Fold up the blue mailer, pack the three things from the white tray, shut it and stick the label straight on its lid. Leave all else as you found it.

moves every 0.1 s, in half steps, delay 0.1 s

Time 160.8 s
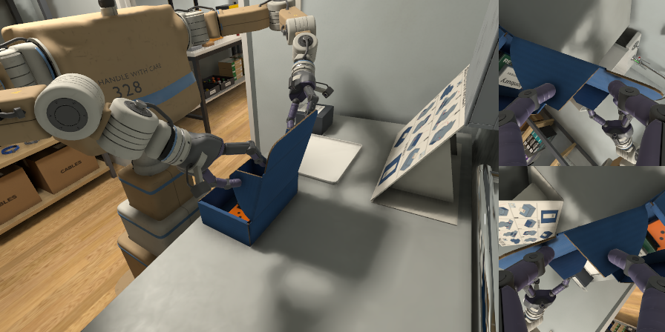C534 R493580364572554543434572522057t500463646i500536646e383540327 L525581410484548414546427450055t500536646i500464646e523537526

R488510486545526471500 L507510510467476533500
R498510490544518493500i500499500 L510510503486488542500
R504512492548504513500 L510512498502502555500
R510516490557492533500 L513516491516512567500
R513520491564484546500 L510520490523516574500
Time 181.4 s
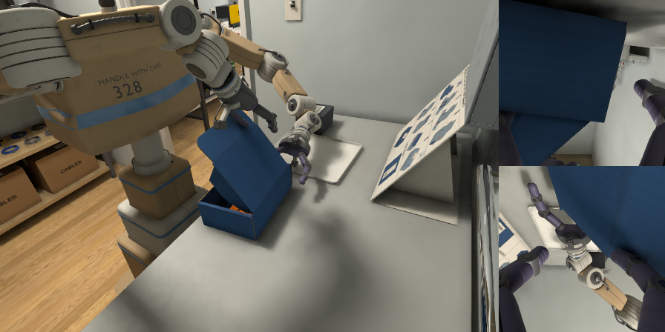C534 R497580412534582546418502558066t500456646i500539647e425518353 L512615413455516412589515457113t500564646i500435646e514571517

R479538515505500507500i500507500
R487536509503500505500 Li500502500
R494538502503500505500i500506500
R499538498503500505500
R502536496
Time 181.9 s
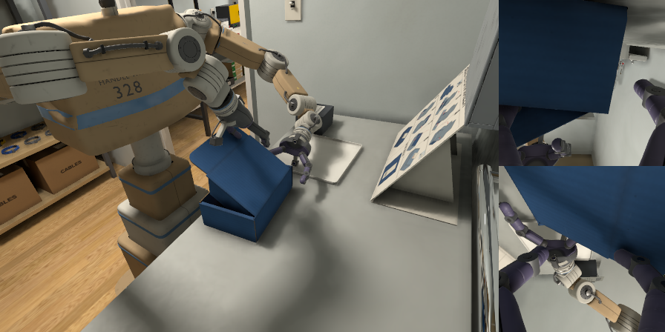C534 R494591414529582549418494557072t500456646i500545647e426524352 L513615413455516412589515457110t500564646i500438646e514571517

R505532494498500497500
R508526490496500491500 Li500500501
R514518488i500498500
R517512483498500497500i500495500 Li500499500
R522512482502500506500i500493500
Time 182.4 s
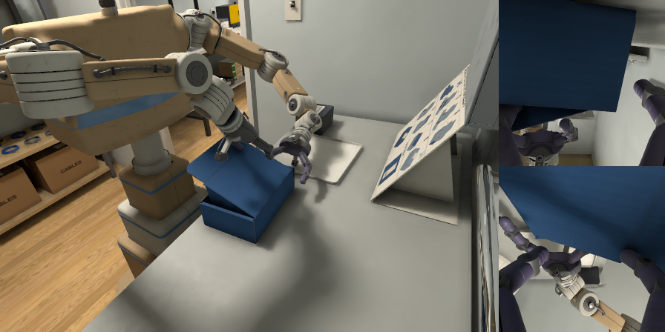C534 R498598412531582549418497557077t500456646i500550646e427528353 L513615413455516412589515457109t500564646i500438647e514571517

R522514482508500511500i500492500 Li500498500
R522512482512500516500i500492500 Li500498500
R522510482512502516500i500492500
R516504488508502511500i500490500
Ri500486500
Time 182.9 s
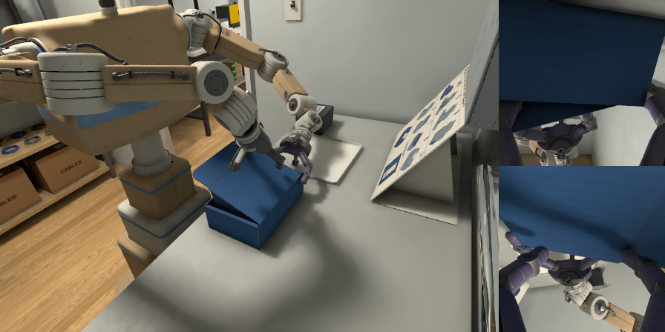C534 R503601408520581556419481556078t500456646i500551646e433530362 L513615413455516412589515457113t500566645i500436647e514571517

Ri500484500 Lt500497501i500499499
Ri500483500 Lt500496501
Ri500481500 Lt500495501
Ri500480500
Ri500478499 Lt500495501
R500498497i500477499 Lt500494502
Ri500476499
Ri500475498
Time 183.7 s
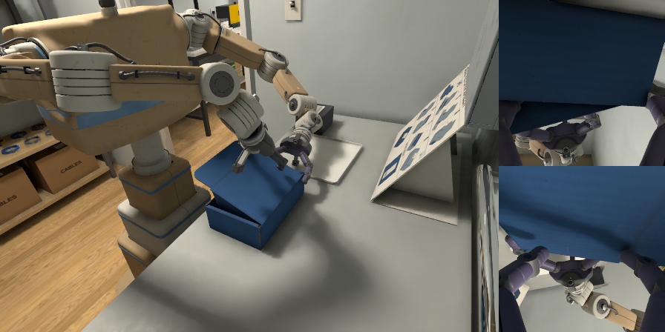C534 R503601408519580557419480555076t500456646i500549647e434530362 L513615413455516412589515457114t500566646i500436646e514571517

Ri500475498 Lt500493501i500500501
Ri500474498
Ri500473497 Lt500492501i500501500
Ri500472497 Lt500495502i500502501
R500494497497502495500 L492496499500504500500t500493502i500508501
R491478501494498492500i500472496 L492490489503512500500t500489502i500513502
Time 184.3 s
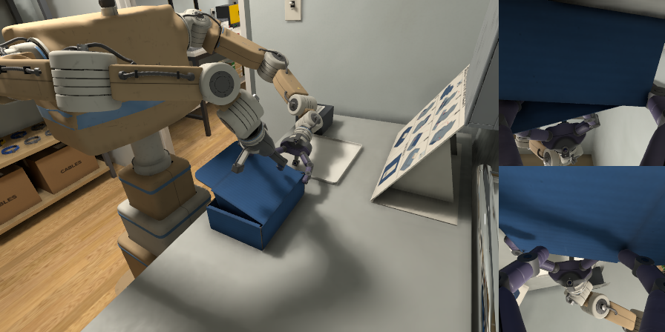C534 R503601408518580557419479555074t500456646i500547647e433530362 L513615413455516412589515457114t500567645i500437647e514570516

R483458504492496486500i500473496 L494482477507518503500i500513502
R483448504491496484500i500477496 L494480477514512510500t500490502i500506501
R488450504491500487500i500483497 L495484486524502517500t500494502i500499500
R493452505492500489500i500491498 L497490495529496521500t500497501i500495499
R497452502493500490500i500499500 L500494497529492521500t500497500i500497499
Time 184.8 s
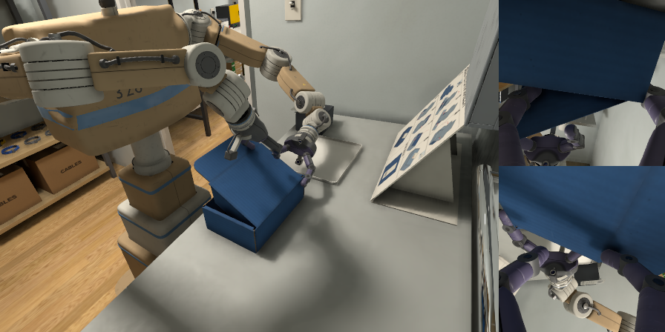C534 R500591409525582552417491554049t500456646i500522643e429523356 L513612409447522418584528453098t500561647i500446649e517565509

R499452498495500489500i500508502 L502494496527492520500
R500452497495500489500i500512503 L504492495525492519500t500498499i500500499
R502452496493500490500i500514503 L503490493526492516500
R503454498494500492500i500514502 L503490493525492514500
R502470499i500513501 L500494497516494508500
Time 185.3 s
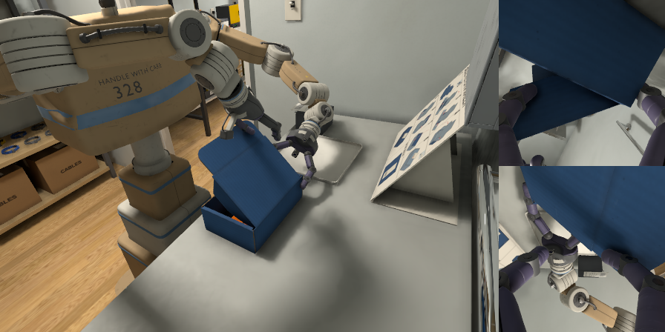C534 R501579408533582547416503555062t500456646i500534647e426516355 L515612407448533421579553470100t500559646i500443647e518562507

Ri500511500
R496496501i500509500
Ri500507500
Ri500506500
hold
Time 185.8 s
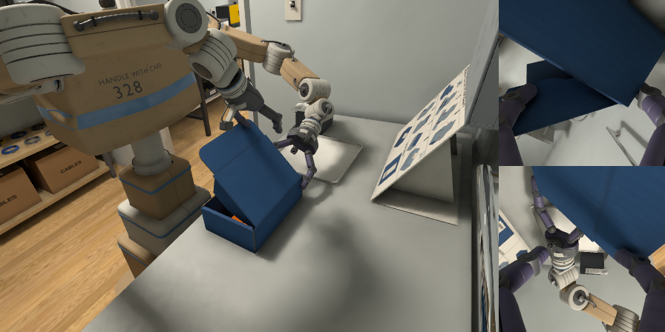C534 R502577408533582546416503555071t500456646i500544647e426515355 L515612407449534421579555473099t500559646i500443647e518561507

R490504502500502500500
R477516509501506502500i500502499
R469526515501508502500i500501499
R468530517
R473530514i500501500
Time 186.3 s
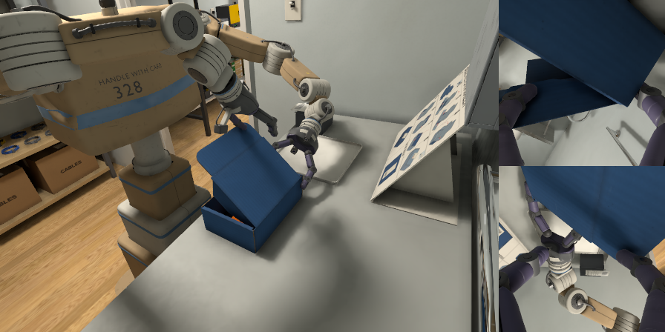C534 R498581410535582545419502558071t500456646i500544646e424518352 L515612407449535421579555473099t500559646i500444647e518561507

R478534513
R482536510i500503501
R486538508
R490538502499500498500i500505501e503518500
R494534499495500493500i500506501
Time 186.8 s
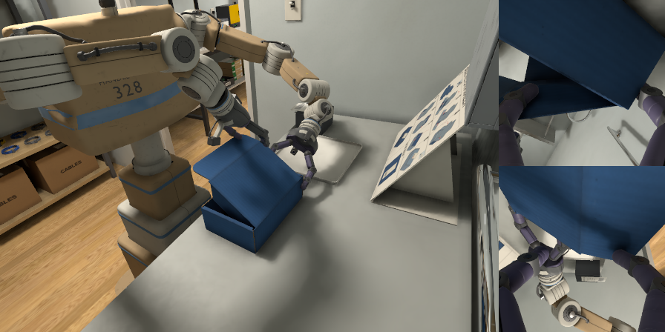C534 R494590413535582546419502558067t500456646i500540646e424524350 L515612407449535421580553472098t500560646i500445647e518562507

R498530497492500489500i500507501
R504528495492500489500i500507501
R509524491
R515522487498500501500
R520520483503500508500i500499501
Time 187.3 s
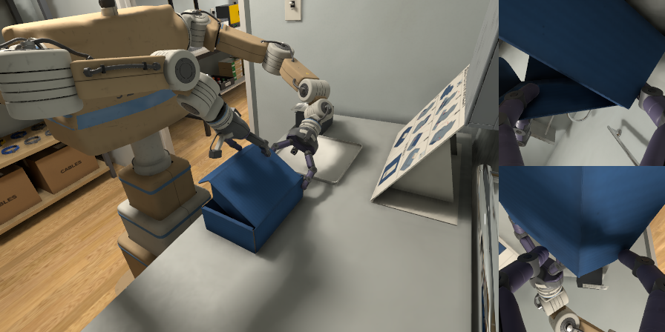C534 R495597412539581543419508558076t500456646i500549647e425527350 L515612407449534421580554472098t500560646i500445647e518562507

R522518482509500513500i500496501
R520512483509500513500i500494501
R509506489i500491500
Rt500506500
hold
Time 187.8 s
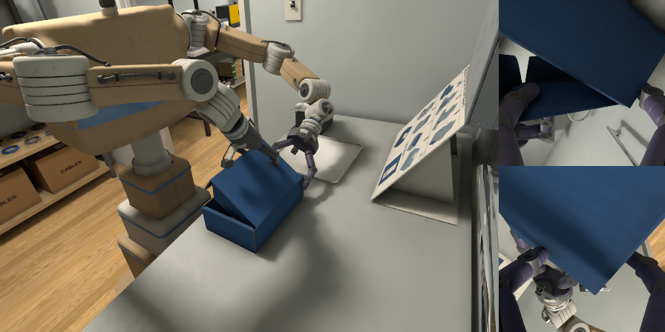C534 R499600409531582548418498558078t500456646i500552647e427529353 L515612407449534421579555472099t500561645i500446647e518561507

hold
hold
R505502494500502500500
R509506489
R512506486500502500500
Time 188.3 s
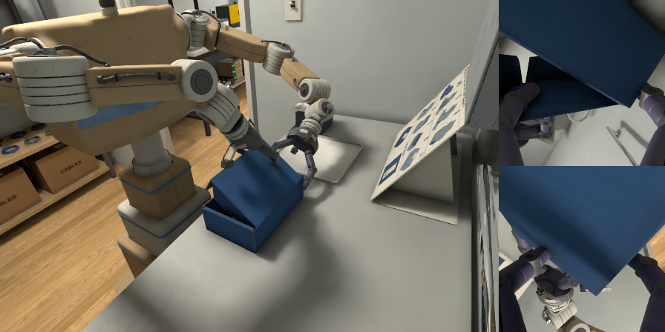C534 R500600409532582548419498558075t500461646i500552647e428529353 L515612407449534421579555473099t500561645i500446647e518561507

R514508485t500500501i500489500
R516508484505502507500
R516508484507502510500t500499500
R509504489505502507500t500501500i500489501
Rt500502500i500486501
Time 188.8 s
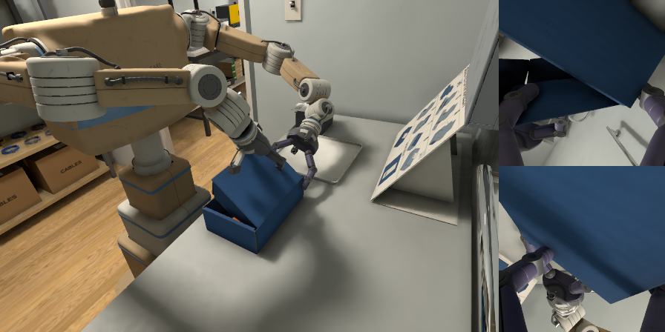C534 R504602406528582550419492558075t500462646i500553646e430531357 L515612407449534421579555473100t500562645i500445647e518561507

Rt500502500i500483501
Rt500503499i500480500
Rt500504499i500479500 L496496501499502498500
Rt500505500i500478500 L500494500488510484500
Rt500506500i500477500 L504492502478520469500
L508490511474522462500t500496501
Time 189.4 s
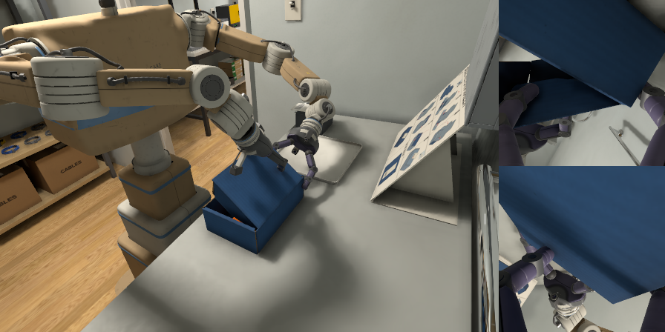C534 R504602406529582550419492558074t500461646i500552647e430531357 L516611407447534422581547466100t500561645i500445647e519560505

Rt500509499i500479499 L513488522473518465500
L524490537474508474500t500504501i500493500
L529490545480500485500t500505500
R494506499497498495500 L535488554485492493500t500505500i500494500
R488512501492498489500 L538482554489486495500
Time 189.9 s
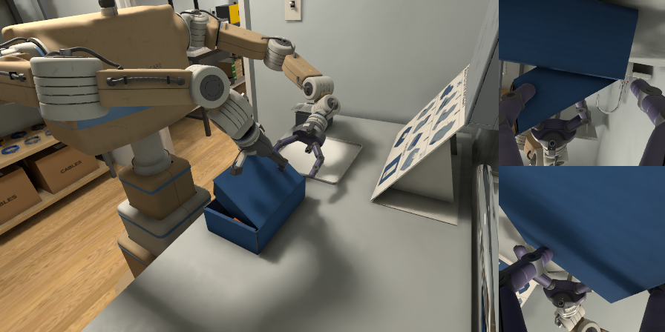C534 R504602405530582549419495558073t500461646i500550647e430531356 L523609417449529419586517452108t500563646i500438647e520559513

R487516502488498484500 L535474561497488495500
R487516502487498485500 L527470559505496497500
R490510500 L515478538506500498500
R494504499499500498500
Rt500511499i500482499 L497496502502502499500
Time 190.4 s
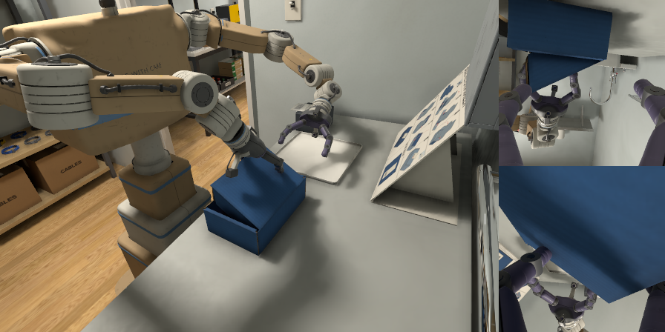C534 R503605406538582543419508558073t500460646i500549647e427532352 L530604428454531417589515457111t500564646i500437647e520555524

hold
hold
R496508498497500495500
R495514496492500489500
R493516497488500486500
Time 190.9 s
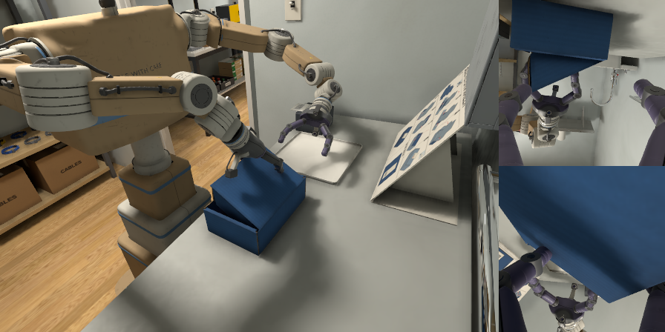C534 R502606406541581542419512557073t500460646i500549647e426533351 L530604429454532417589515456111t500564646i500437647e520554524

R494516499488500486500
R493516500490500485500
R493516500491500487500
hold
Rt500510498i500484499
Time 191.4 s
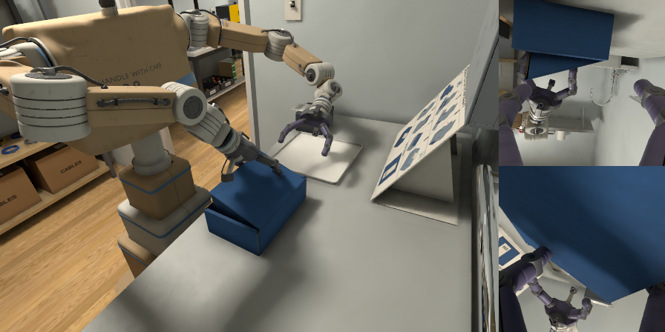C534 R502609407552579534422528556072t500460646i500549647e425536350 L530604428454532417589515456111t500564646i500437647e520554524

hold
Rt500509499
R498500497502500503500t500507500i500488500 L498492501504496502500t500493500i500504500
R496494498513500518500t500503500i500496500 L505464518520484515500t500487500i500510500
R496488498520500532500t500499500i500501500 L513436535538468530500i500510500
R491490501521498534500t500497500i500504500 L515432543545456537500t500493500i500510500
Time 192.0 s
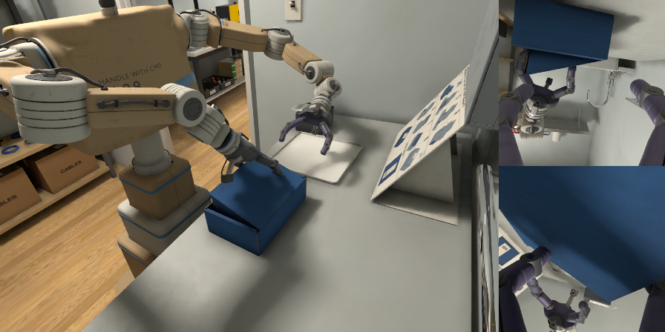C534 R501609407546580538420519557074t500458646i500549647e426535351 L531600431458536417590525465095t500555646i500443647e520550531

R488496504518500526500t500496500i500504500 L515446538544452538500t500496500i500510500
R486502505515500521500t500486500i500509500 L515462531538450537500t500497500i500510500
R486506505513500518500t500485500i500507500 L514472527535446539500t500495500i500511500
R488508504510500515500t500486500i500501500 L516478526528442539500t500493500i500511500e489478532
R491508501509500513500t500492499 L516482523522440538500t500492500i500511500
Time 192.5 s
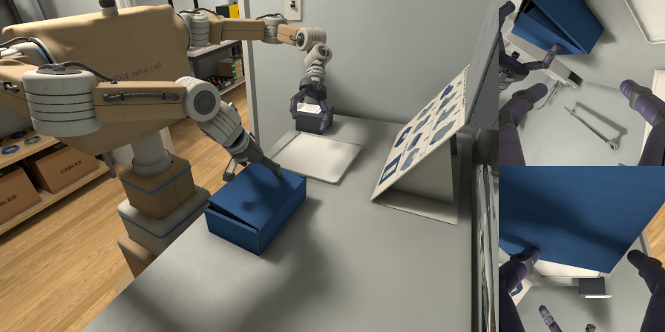C534 R499608409530582550418495557101t500442646i500560647e428535353 L536590440481555419578559521073t500547646i500458647e517542544

R494510499506500513500 L517484520516438540500t500492500i500512500
R498510497505500511500t500499500 L517486517512436541500t500492500i500511500
Rt500501500 L516488516506434540500t500489500i500506500
Rt500501501 L515492511500432539500t500488500i500504500
Rt500502501 L517494507495434538500t500494499i500511497
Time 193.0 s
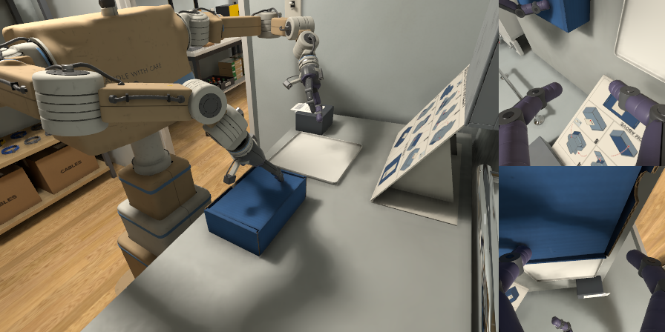C534 R498609409525581553418489556102t500438645i500557647e429536355 L543587445509562422521576562042t500531646i500472647e513541551

R494506499t500503501 L517494503491438536500t500496499i500501499
R493498497502502503500t500504501 L511496502494460523500t500498500i500499500
R489484495500502500500 L503496500497484510500
R487462492499500496500t500505501
R488446489497500492500t500502500
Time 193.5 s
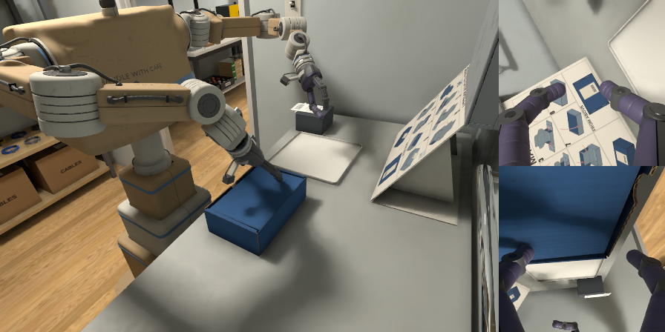C534 R498607408526581552419490557098t500442646i500557647e427534352 L546587446521561424489579560036t500527646i500474647e513542552

R490458492498500494500
hold
L497498500
hold
hold
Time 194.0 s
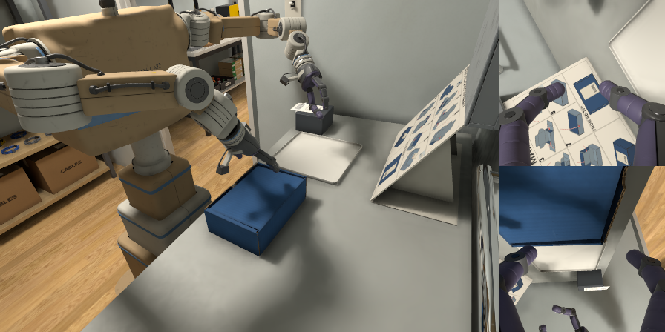C534 R497601407529581551418493557096t500444646i500557647e425532350 L546587446521561424489579560036t500527646i500474647e513542552

hold
R499496498
hold
hold
hold
B496498505
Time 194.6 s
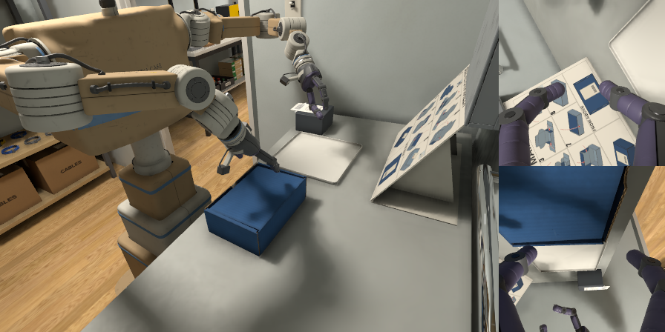C534 R497601407529581551418493557096t500444646i500557647e425531350 L546587446521561424489579560036t500527646i500474647e513542552

B486493519
R496496501 B474487537
B465483549
B464482551
B470485543
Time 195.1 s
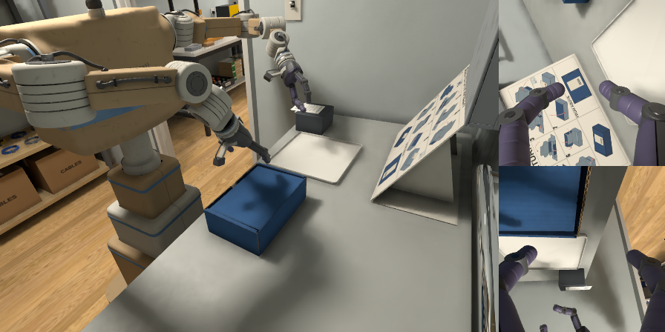C534 R487601423521581555411493545096t500444646i500557647e425531356 L529586469533561427481579558036t500527646i500474647e485541567

B482491525
hold
R504500498
hold
hold
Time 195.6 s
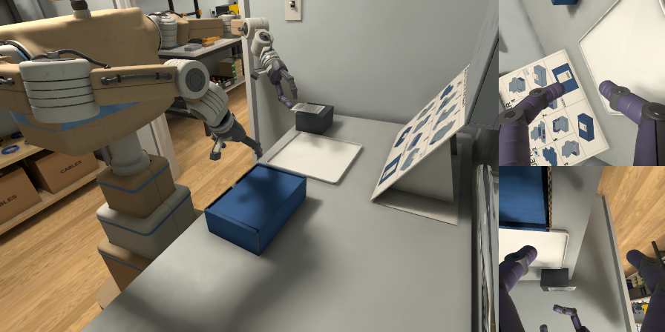C534 R486601425519581555410493542096t500444646i500557647e425532358 L527587472534561429479579558036t500527646i500474647e475542571

hold
hold
hold
hold
hold
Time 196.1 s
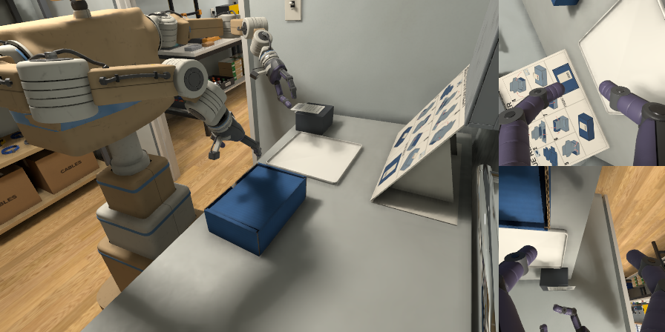C534 R485601425520581555410493542096t500444646i500557647e424531358 L526587472534561429479579558036t500527646i500474647e475542571

R494492496 L494496507500498500500
R483470477t500504500i500496500 L486498546496490497500
R469450457 L477502588493482494500
R459452442499502498500i500496500 L472502610489478492500
R461468432499502498500t500502500i500496500 L475504607488478493500
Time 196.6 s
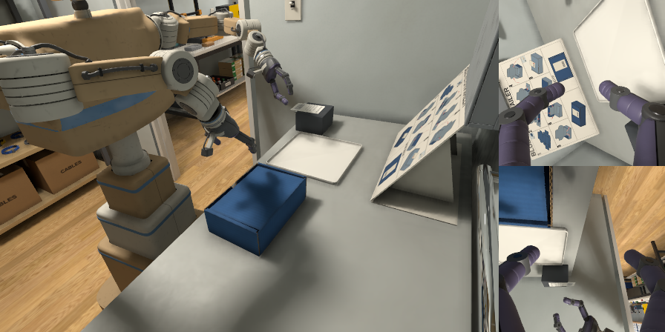C534 R480594418521581555410494543089t500447646i500553647e419527350 L523587487544557430476582552036t500527646i500474647e462537583

R464480415498502496500i500496500 L483510605487478495500
R467484407497504493500t500497500i500496500 L488512601487478495500
R469486397496508491500i500496500 L491518599486478493500
R469488387495510489500i500496500 L491524599483478492500
R471490377493510486500i500496500 L496530595483480492500e471494509
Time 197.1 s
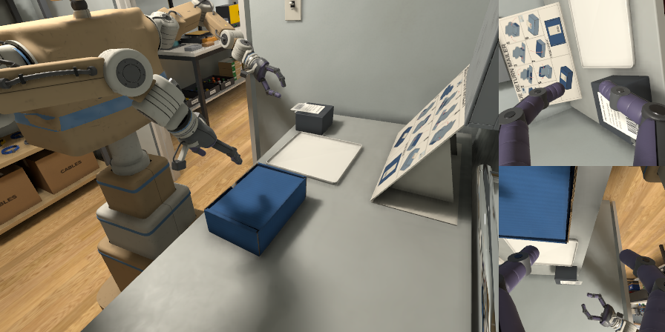C534 R473590393530581551413502548086t500445646i500548647e401526334 L521591514560546434471589536036t500527646i500474647e444526591

R474492364492510484500i500496500 L499538591483480492500
R476496354493512481500i500495500e408500459 L503544587481480493500
R477498356493512481500i500495500 L504548578482480495500
R483496408497508488500i500495500 L502530547489488496500
R492498464i500495500 L500510518
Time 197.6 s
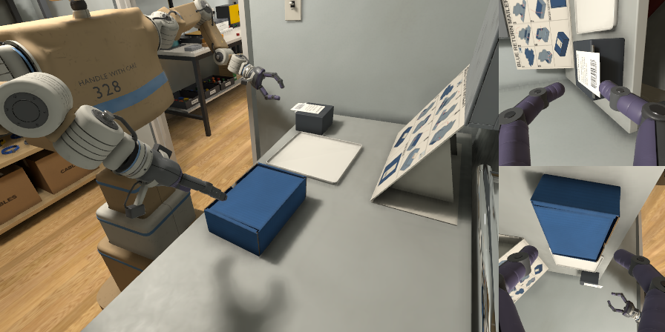C534 R467589359546577543419517556080t500445646i500541647e380527325 L521602535571534439471594519036t500527646i500474647e445531591

Ri500495500
Ri500495500
Ri500495500
Ri500495500
Ri500495500
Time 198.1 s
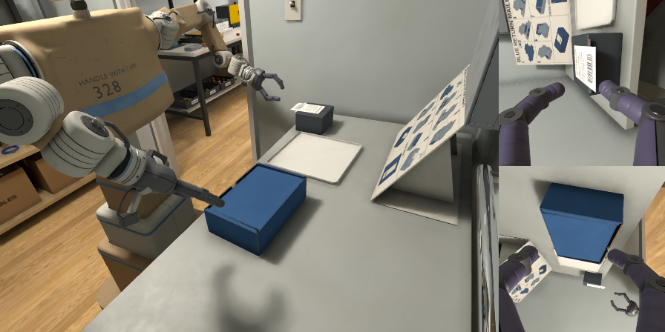C534 R467589359546578543419517556073t500444646i500534647e379527325 L522602535572534439471594518036t500527646i500474647e445531591

Ri500495500
Ri500494500
R498498501i500494500
Ri500494500
Ri500494500
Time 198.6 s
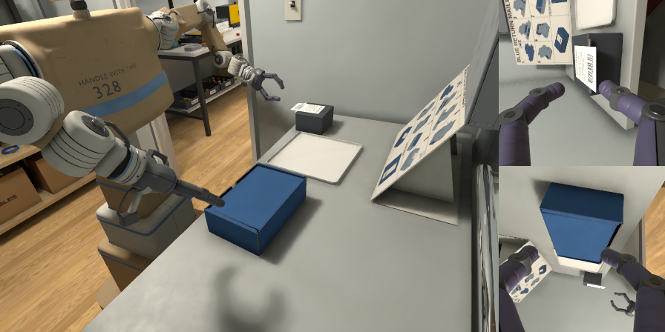C534 R468589359546578543419517556065t500444646i500526647e380527325 L522602535572534439471594518036t500527646i500474647e445531591

Ri500494500
Ri500494500
Ri500494500
Ri500494500
Ri500494500
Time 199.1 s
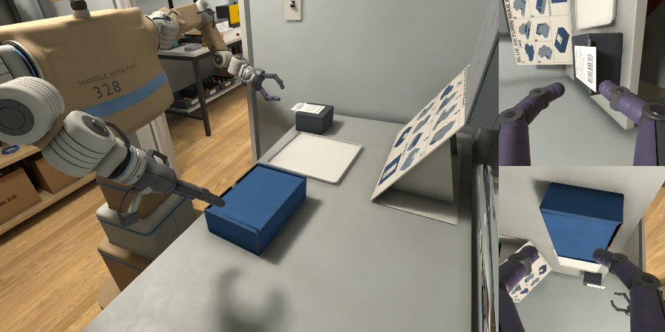C534 R468589359546578543419517556057t500444646i500518647e380527325 L522602535572534439471594518036t500527646i500474647e445531591

Ri500494500
Ri500494500
Ri500494500
Ri500494500
Ri500494500
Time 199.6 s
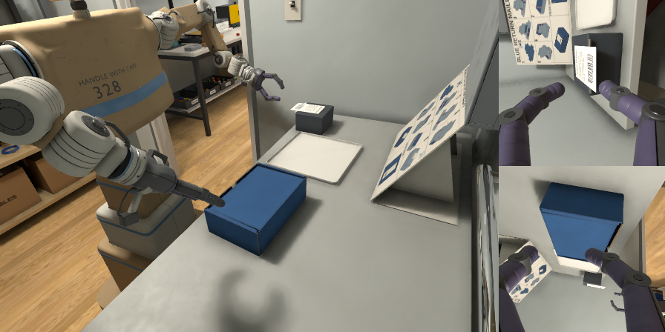C534 R468589359546578543419517556048t500444646i500509647e380527325 L522602535572534439471594518036t500527646i500474647e445531591

Rt500508500i500496498
Rt500517499i500487493
Rt500509500i500498500
Rt500506500
Rt500505500
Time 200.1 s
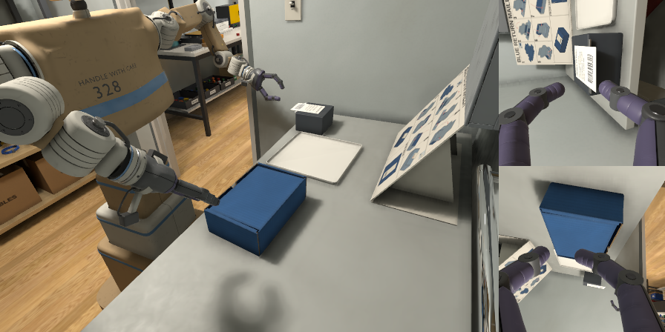C534 R468589359546578543419517556029t500457646i500503646e380527325 L522602535572534439471594518036t500527646i500474647e445531591

Rt500505500
Rt500505500
Rt500505500
Rt500505500
Rt500505500
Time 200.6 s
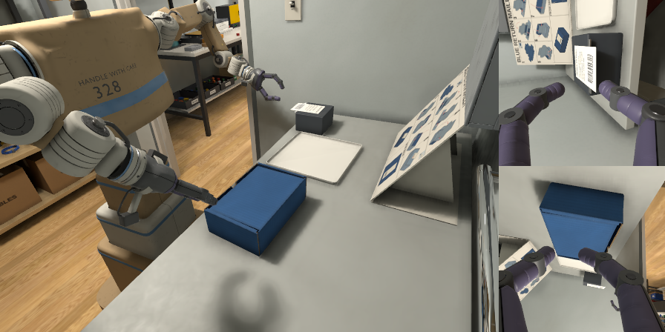C534 R468589359546578543419517556022t500466646i500504647e380527325 L522602535572534439471594518036t500527646i500474647e445531591

Rt500505500
Rt500505500
Rt500505500
Rt500505500
Rt500505500
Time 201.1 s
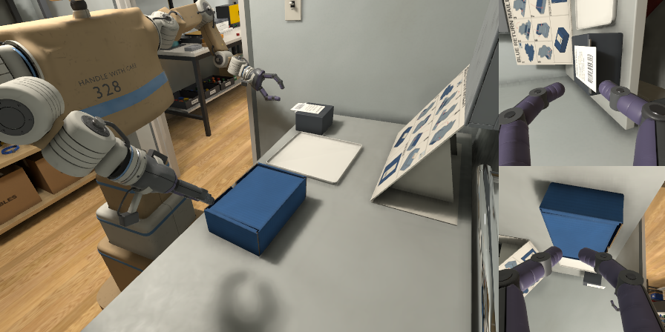C534 R468589359546578543419517556015t500472646i500504647e380527325 L522602535572534439471594518036t500527646i500474647e445531591

Rt500505500
Rt500505500
Rt500505500
Rt500505500
Rt500505500
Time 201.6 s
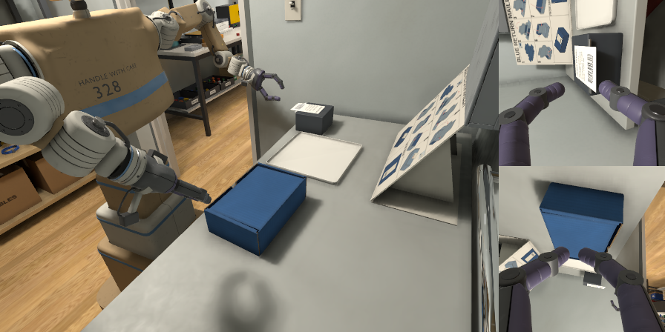C534 R468589359546578543419517556007t500480646i500504647e380527325 L522602535572534439471594518036t500527646i500474647e445531591

Rt500505500
Rt500505500 L502502499499500498500t500495500i500505500
Rt500505500 L518524491493500490500
Rt500505500 L534548482489500481500t500495500i500505500
Rt500505500 L539546475488500479500t500494498i500509497
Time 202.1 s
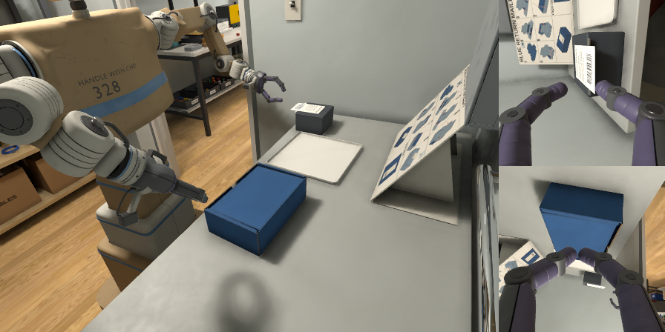C534 R468589359546578543419517556000t500489646i500504647e380527325 L527608533574525437479597513026t500521646i500479647e453539588

Rt500505500 L536532472490500483500t500499500i500501500
Rt500505500 L529518473492500488500
Rt500503499i500495498 L526508475496500491500i500497501
Rt500506497i500490495 L524504476497498495500
Rt500503498i500493497 L520500477498498496500
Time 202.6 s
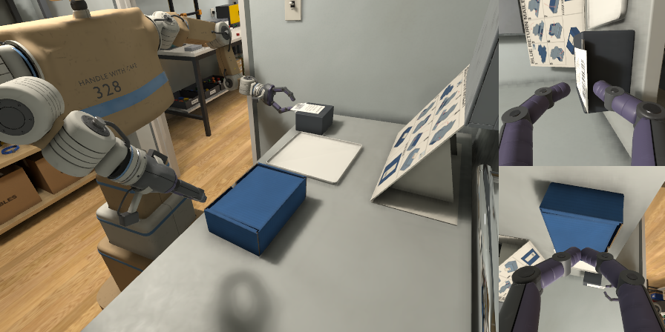C534 R468589359546578543419517556000t500492646i500505647e379527325 L534612527575515436487599508024t500520646i500480646e463552580

L511498486
hold
hold
Ri500495498
L498498501t500495500i500504500
L499500498
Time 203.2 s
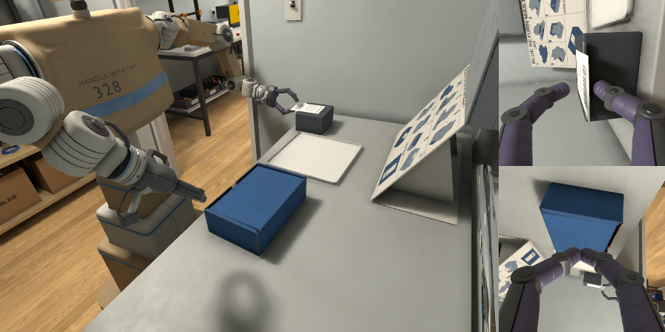C534 R468589359546578543419517556000t500491646i500504647e379527325 L536612525576514436488599508023t500520646i500480646e463553579

L501502497t500495500i500504500
L499502498t500495500i500504500
Rt500503499i500496498 L499500498t500495500i500504500
Lt500495500i500504500
Lt500495500i500505500
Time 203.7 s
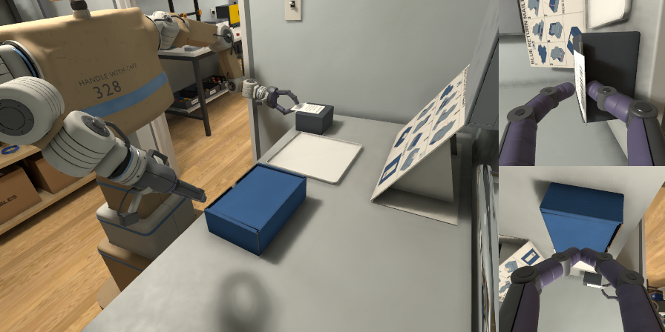C534 R468589359546578543419517556000t500491646i500505647e379527325 L536613525576514436488599508007t500510646i500487646e464554578

Rt500502498 Lt500495500i500505500
Lt500495500i500505500
Li500505500
Li500505500
L498490501t500495497i500508496
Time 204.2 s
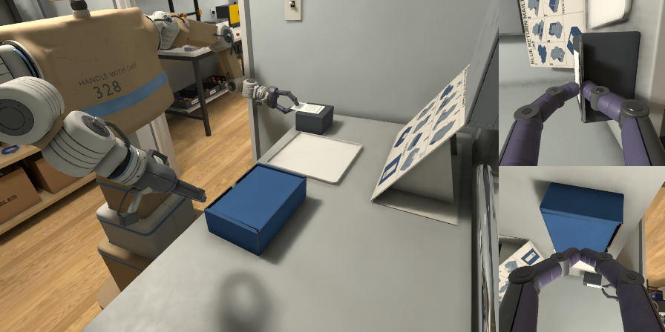C534 R468589359546578543419517556000t500491645i500504646e379527325 L536613525576514436488599508000t500506647i500491647e464554578

L496480502t500485491i500521488
L496468500t500476485i500532478
L495458503t500475484i500534476
L493448503t500476485i500533477
L493442503
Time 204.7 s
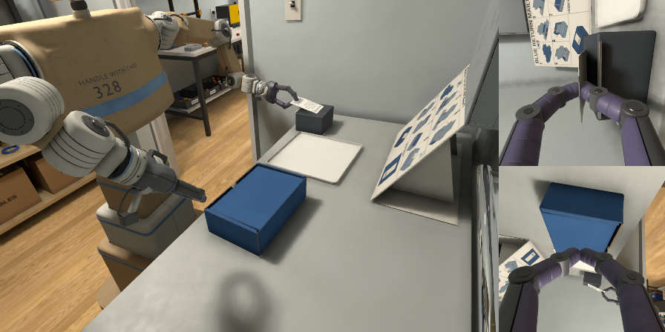C534 R468589359546578543419517556000t500491645i500504646e379527325 L536605525576514436488599508000t500504645i500493646e461547582

L494444496499502498500
L497450484
L499460450500504500500
L499466414500506500500
L495474385500506500500
